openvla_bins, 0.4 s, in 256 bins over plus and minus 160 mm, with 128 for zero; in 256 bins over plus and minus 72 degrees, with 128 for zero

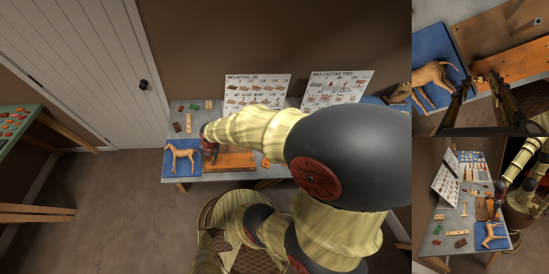R 16 129 777, 0 53 85, 96 23 -14, 46. Base. Head 0 58. Camera 801, 0 -52 -85

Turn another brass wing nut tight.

128 128 128 128 106 91 14 128 128 128 128 128
